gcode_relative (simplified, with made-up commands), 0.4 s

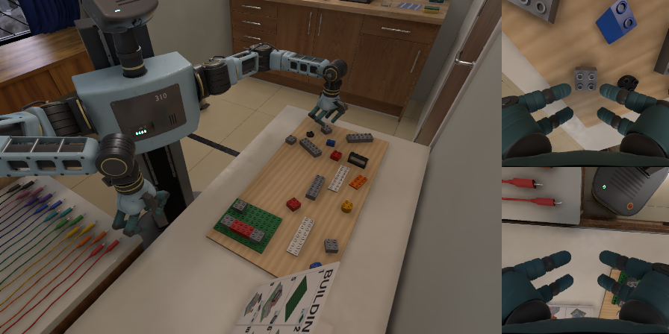R 385 -132 877, 0 0 -100, -50 86 0, 32, tips 19 -24 109, 19 24 109, -19 24 109, -19 -24 109. L 245 617 797, 0 0 -100, -9 -100 0, 32, tips 19 24 109, 19 -24 109, -19 -24 109, -19 24 109. Base. Camera 870 -124 1451, -61 38 -69, 54 84 -2

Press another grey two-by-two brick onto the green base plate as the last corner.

T1 G91 G1 X0.0 Y0.0 Z0.0 A0.0 B0.0 C0.0 S32.4
T2 G91 G1 X-0.2 Y0.6 Z-14.9 A0.2 B-0.3 C0.0 S21.2
T2 M100 (thumb) 0.0 -5.0 0.1
T2 M100 (index) 0.0 5.1 0.1
T2 M100 (middle) 0.0 4.8 0.6
T2 M100 (ring) 0.0 -4.6 0.1
